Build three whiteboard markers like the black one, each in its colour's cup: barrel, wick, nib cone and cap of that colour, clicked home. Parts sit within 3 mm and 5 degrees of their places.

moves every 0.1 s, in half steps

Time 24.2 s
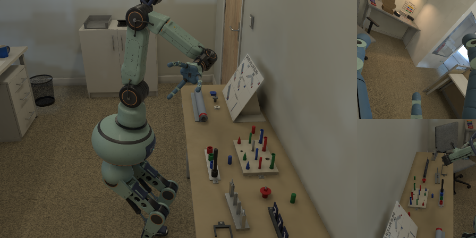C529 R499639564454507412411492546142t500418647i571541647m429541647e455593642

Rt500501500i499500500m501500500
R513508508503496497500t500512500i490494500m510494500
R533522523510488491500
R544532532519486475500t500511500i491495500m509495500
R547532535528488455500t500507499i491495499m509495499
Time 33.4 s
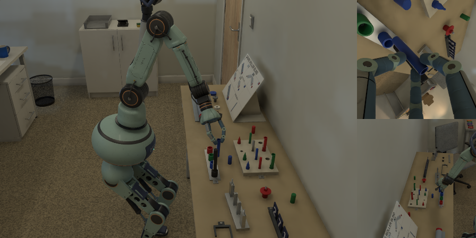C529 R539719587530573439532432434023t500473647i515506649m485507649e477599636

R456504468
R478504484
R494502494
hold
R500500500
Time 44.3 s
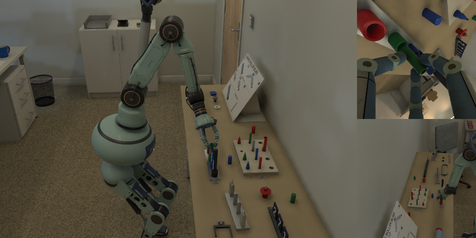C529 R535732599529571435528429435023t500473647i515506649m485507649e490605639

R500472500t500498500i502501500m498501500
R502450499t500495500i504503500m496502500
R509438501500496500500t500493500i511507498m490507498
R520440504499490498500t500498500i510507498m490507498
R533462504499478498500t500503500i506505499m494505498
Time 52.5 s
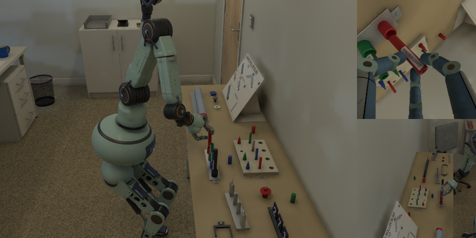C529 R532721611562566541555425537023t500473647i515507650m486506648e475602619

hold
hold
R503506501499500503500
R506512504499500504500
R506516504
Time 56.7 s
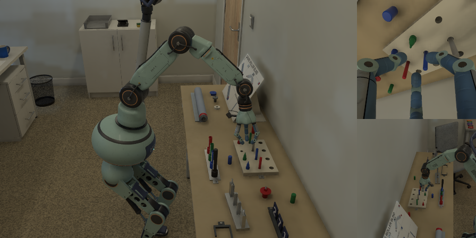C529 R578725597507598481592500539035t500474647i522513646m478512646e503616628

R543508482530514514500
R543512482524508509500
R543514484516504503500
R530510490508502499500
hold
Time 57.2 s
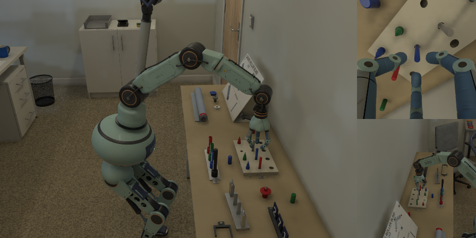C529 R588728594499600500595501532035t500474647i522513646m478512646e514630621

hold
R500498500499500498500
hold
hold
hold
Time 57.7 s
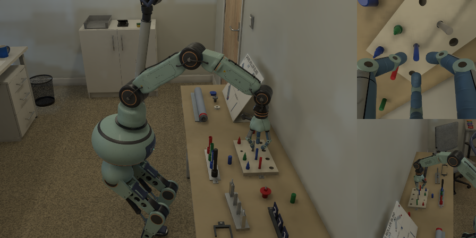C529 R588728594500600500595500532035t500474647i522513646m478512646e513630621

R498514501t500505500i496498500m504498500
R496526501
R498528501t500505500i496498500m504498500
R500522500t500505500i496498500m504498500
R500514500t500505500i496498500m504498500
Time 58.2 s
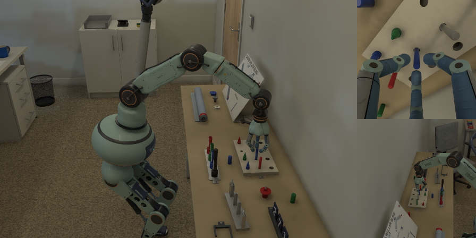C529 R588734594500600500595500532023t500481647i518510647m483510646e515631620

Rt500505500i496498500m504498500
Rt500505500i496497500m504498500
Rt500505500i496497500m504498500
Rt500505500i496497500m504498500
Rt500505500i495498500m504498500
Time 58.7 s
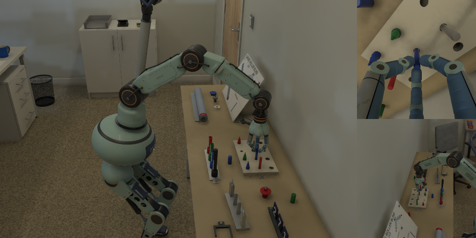C529 R588734594500600500595500532010t500489647i512507647m488507647e515632620

Rt500505500i495498500m504497500
Rt500501500i499500500m501499500
Rt500503498i495497497m505497497
Rt500506496i491494494m509495494
R500498500t500509495i489493493m512493493
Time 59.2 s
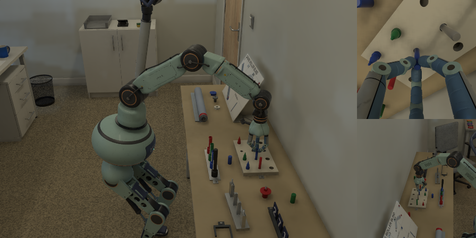C529 R588734594500600500595500532006t500490647i510506646m489506646e515632620

R500480500m511494494
R498458501
R491440499
R477430495
R448438487
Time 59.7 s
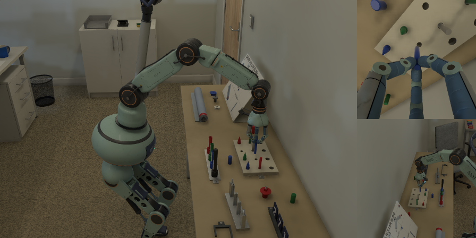C529 R584720593500600500595500532006t500491646i510505646m490506646e510625621

R419454482
R402464477
R398470478
R398474478
R398476478
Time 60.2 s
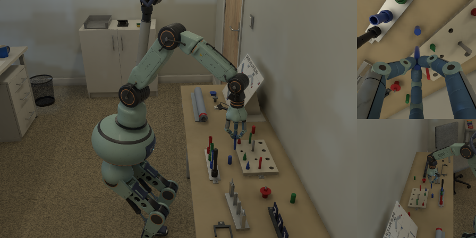C529 R558711587501600500595499532006t500491646i510505646m490506646e491609623

R400478478
R407480479
R423486483
R443492487
R470496493
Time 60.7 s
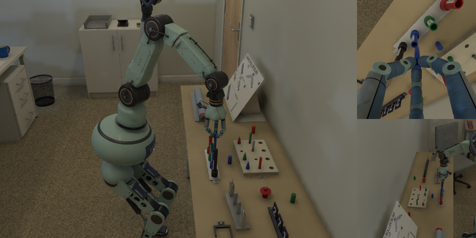C529 R537707583501600500595499532006t500491646i510505646m490506646e477600627

hold
R500500500
hold
hold
R499510498
R497518497
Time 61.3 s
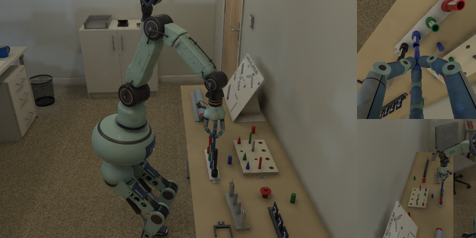C529 R536708582500600500595500532006t500491646i510505646m490506646e477600627

R497518497
R499518498
R500528500
R500538500
R500546500
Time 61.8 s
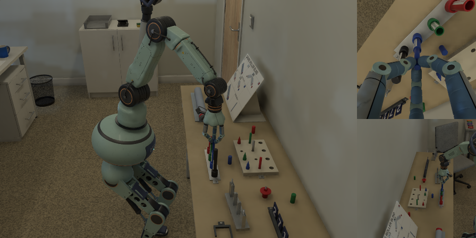C529 R536715582500600500595500532006t500491646i510505646m490506646e479602625

R500552500
R500546500
R500534500
R500518500
R500506500
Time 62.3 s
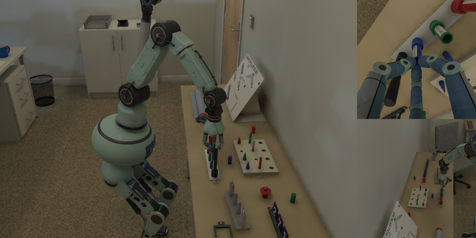C529 R536725582500600500595500532006t500491646i510505646m490506646e484605622

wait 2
Rt500504498i495497497m505497497
R500498500t500501500i499500500m501500500
Rt500498500i502501500m498501500
R503496503t500496500i504502500m496502500
R514486512t500488499i509505499m491505499
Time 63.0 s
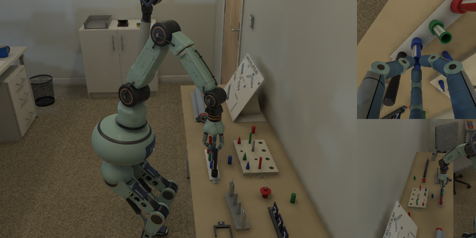C529 R537725583500600500595500532012t500488647i513507646m487507646e484605622

R529480526t500485500i512507500m488507500
R549488549t500489500i508505500m492505500
R570500566
R578506574
R580508573
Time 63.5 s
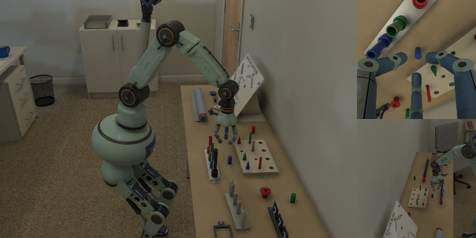C529 R553723598500600499595501532034t500475646i522512646m478513646e489607626

R578508572
R578510574
R578510574
R578510574
R575510570
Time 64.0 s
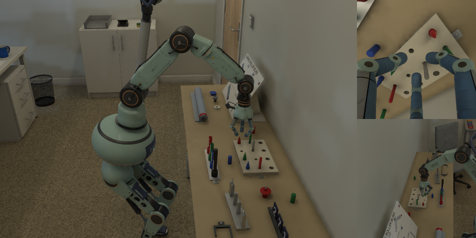C529 R574726618499600499595501532034t500475646i522512646m478513646e502614631

R570510566
R560510554
R545510540
R521508520
R506502506
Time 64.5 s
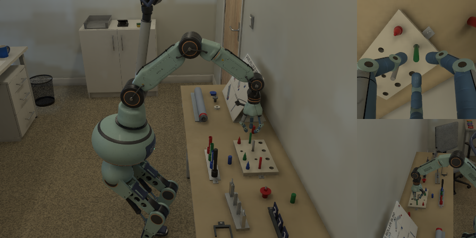C529 R586728629500600499595501532034t500475646i522512646m478513646e511622636

hold
hold
hold
R499514498t500505500i496498500m504498500
R499526498
R499528498t500505500
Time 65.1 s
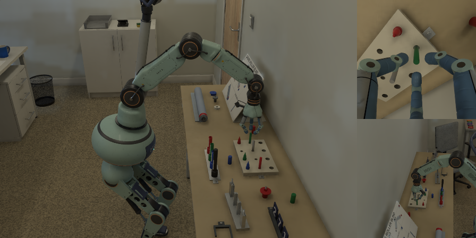C529 R586731629500600500595500532029t500478647i520511646m480512646e512623636

R499522498t500505500i496498500m504498500
Rt500505500i496498500m503498500
R500504500t500505500i496498500m503498500
Rt500505500i496498500m504498500
Rt500505500i496498500m504498500
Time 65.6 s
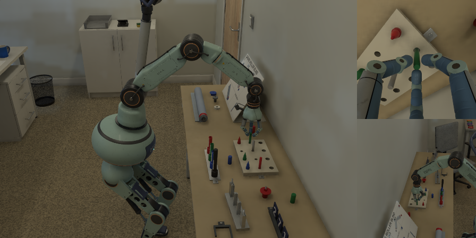C529 R586734629500600500595500532017t500485647i515509646m485509646e513624635

Rt500505500i496498500m504498500
Rt500505500i496498500m504497500
Rt500505500i496498500m504497500
Rt500503500i496497500m502499500
Rt500503498i496498498m503498498
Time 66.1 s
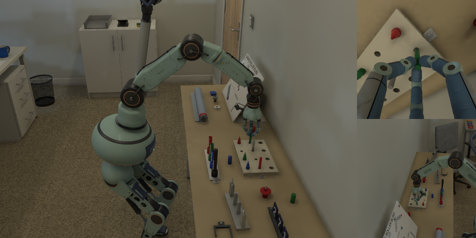C529 R586734629500600500595500532008t500491647i511507647m488507647e513624635

Rt500506496i492495495m508495495
R500498500t500508495i489494493m511493493
R500482500
R497464499
R490450495m511495494
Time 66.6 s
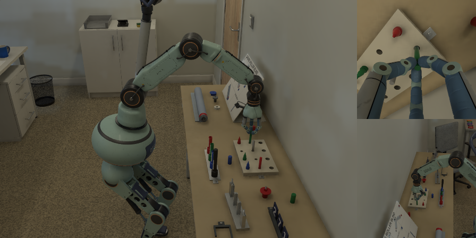C529 R586731629500600500595500532006t500491646i510506646m489506646e511623636

R477444486
R453450471
R431460457
R421468450
R419472450
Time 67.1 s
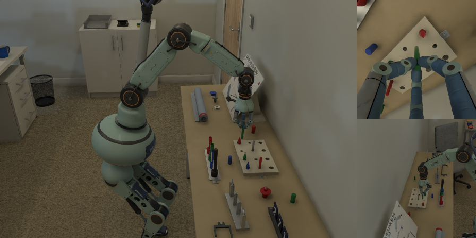C529 R572718620501600500595499532005t500492646i510506646m489507646e497611633

R421474450
R421474450
R418474449
R418476449
R421476452
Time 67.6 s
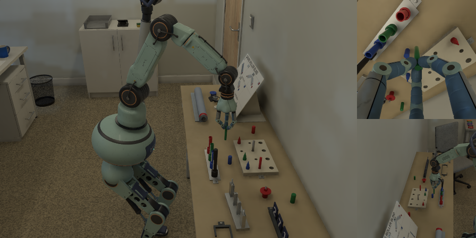C529 R549711606501600500595499532005t500492646i510506646m489507646e480601632

R429480456
R442486464
R457492472
R476496485
hold
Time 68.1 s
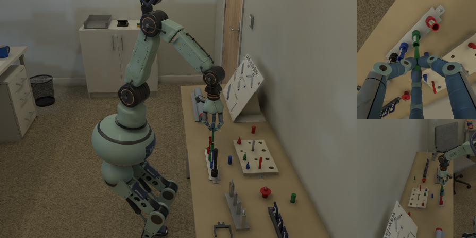C529 R535707597501600500595499532005t500492646i510506646m489507646e472597633

hold
hold
hold
R500508500
R500516500
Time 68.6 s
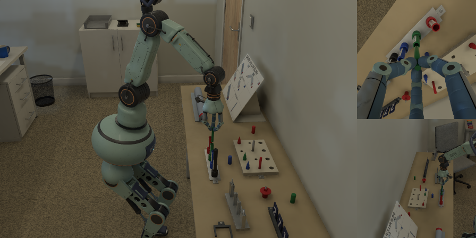C529 R535708597500600500595500532005t500492646i510506646m489507646e472597633

R500518500
R500520500
R500528500
R500536500
R500546500
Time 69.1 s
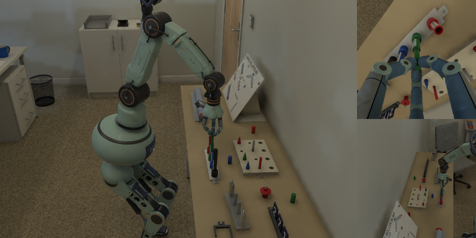C529 R535715597500600500595500532005t500492646i510506646m489507646e476599631

R500552500
R500548500
R500536500
R500518500
hold
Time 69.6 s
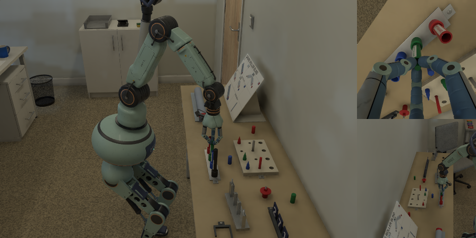C529 R536725597500600500595500532005t500492646i510506646m489507646e481602628

hold
Rt500505497i492496495m508496496
Rt500502499i497498499m503499499
R500498500t500499500i501501500m499501500
R502494499t500497500i503502500m497502500
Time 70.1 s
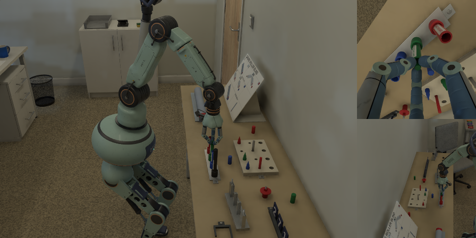C529 R536725597500600500595500532008t500490646i511507647m488507647e481602628

R517486493t500495500i504503500m496502500
R537480486t500484500i512507500m487507500
R567490474t500485500i510505500m491505500
R591502464t500489500i507504500
R602508459t500497500
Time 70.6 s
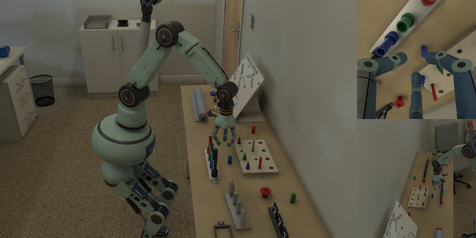C529 R552723591500600500595500532035t500474646i522512647m478513646e489607625

R600510459
R599510462
R599512462
R597512462
R591512464
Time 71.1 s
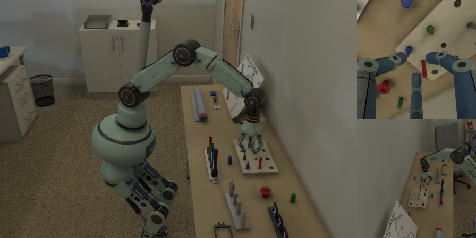C529 R579726580499600500595501532035t500474646i522513647m478513646e507624616

R574512470
R556512478
R530506488
hold
hold
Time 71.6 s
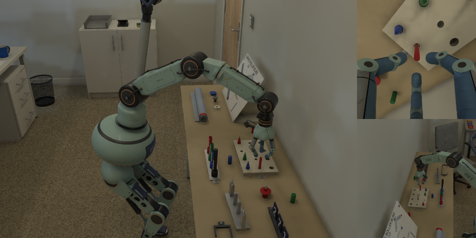C529 R589728576500600500595500532035t500475646i522513647m478513646e515637612

R500500500
hold
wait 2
R499512503t500505500i496497500m504498500
R499526503
R499530503t500505500i496497500m504498500
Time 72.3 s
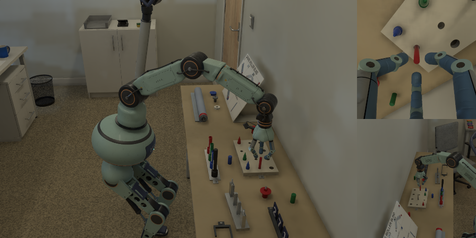C529 R589731577500600500595500532029t500478647i520511647m480512646e516638612

R500524500t500505500i495497500m504498500
R500514500t500505500i495498500m504498500
Rt500505500i495498500m504498500
Rt500505500i495497500m504497500
Rt500505500i495497500m504497500
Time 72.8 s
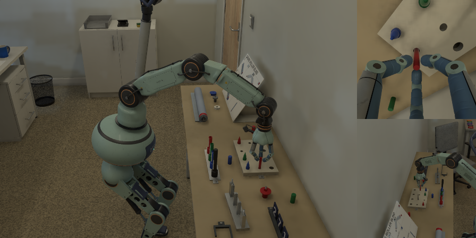C529 R589734577500600500595500532016t500485647i513508647m485509646e516639612

Rt500505500i495497500m504497500
Rt500505500i495497500m504498500
Rt500505500i495497500m504498500
Rt500502499i496498498m503498498
Rt500505497i492495495m507496496
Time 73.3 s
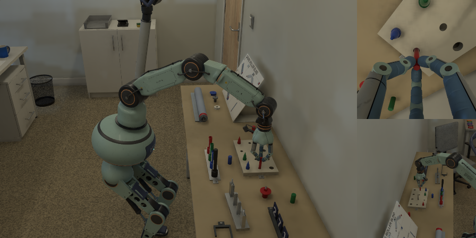C529 R589734577500600500595500532007t500490648i509506648m488507647e516639612

Rt500508495i488493492m511493493
R500498500
R500480500i489494493m511494494
R497460503
R484446509
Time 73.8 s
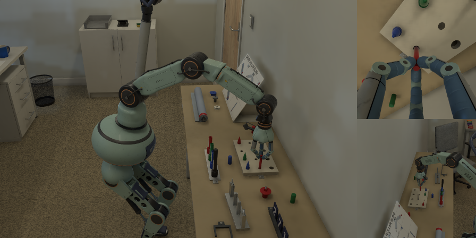C529 R589730577500600500595500532006t500490646i508505647m488506646e515637612

R471440520
R448448536
R427462549
R417470556
R414472559
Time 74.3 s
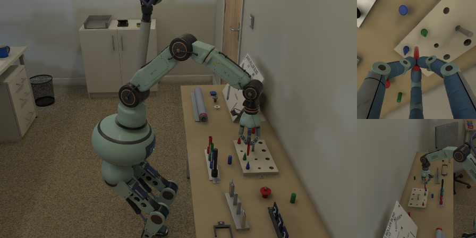C529 R573717587501600499595499532006t500490646i508505647m488506646e501617620

R415474557
R415476557
R413476557
R415476557
R417476556
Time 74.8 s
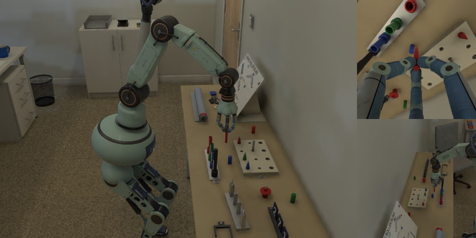C529 R552711601501600499595499532006t500490646i508505647m488506646e481601631

R424478552
R436486544
R454492532
R476496516
hold
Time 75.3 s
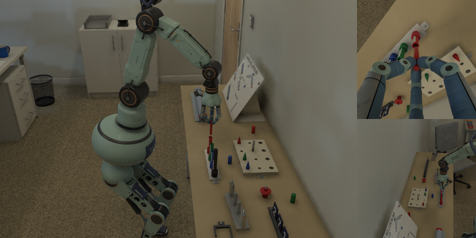C529 R534707613501600499595500532006t500490646i508505647m488506646e466595638

hold
hold
R500500500
hold
hold
R499508498
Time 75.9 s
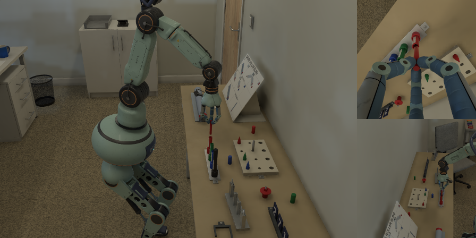C529 R534707613500600500595500532006t500490646i508505647m488506646e467595638

R499514496
R499518496
R499520498
R500528500
R500538500
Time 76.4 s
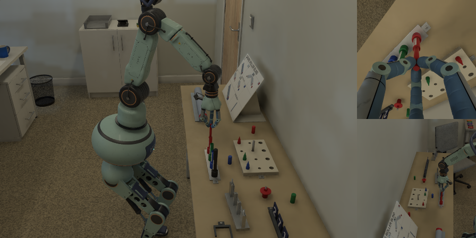C529 R534713612500600500595500532006t500490646i508505647m488506646e470596637

R500548500
R500554500
R500546500
R500536500i490494494m511495494
R500520500
